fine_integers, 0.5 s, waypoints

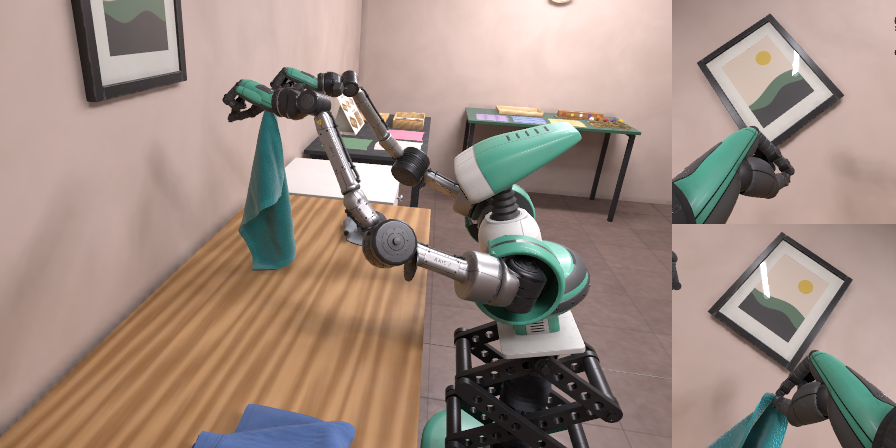R 753 -119 1324, 75 17 -64, 63 13 77, 0, tips 15 38 124, 17 50 125, 7 45 63, -10 43 56, -22 41 51. L 759 134 1321, 74 -15 -65, -64 14 -76, 0, tips 9 -42 124, 20 -47 125, 6 -43 74, -10 -41 66, -22 -40 59. Base. Camera 298 1209 1540, 18 -90 -39, -98 -21 3
75346,-11926,132359,15439,19014,8997,0,1480,3818,12403,1691,5046,12535,657,4507,6263,-971,4308,5585,-2169,4144,5088,75915,13429,132091,-15469,19063,-8656,0,922,-4225,12358,2007,-4744,12457,645,-4336,7440,-995,-4053,6593,-2175,-3960,5903,0,0,0

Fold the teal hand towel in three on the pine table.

75336,-11927,132356,15441,19011,9000,0,1987,7486,10427,2454,1404,10268,659,4510,6255,-981,4332,5568,-2111,4082,5153,75916,13420,132083,-15469,19062,-8657,8,1087,-4149,12366,2023,-5170,12567,647,-4338,7452,-997,-4056,6609,-2154,-3960,5906,-2,1,2
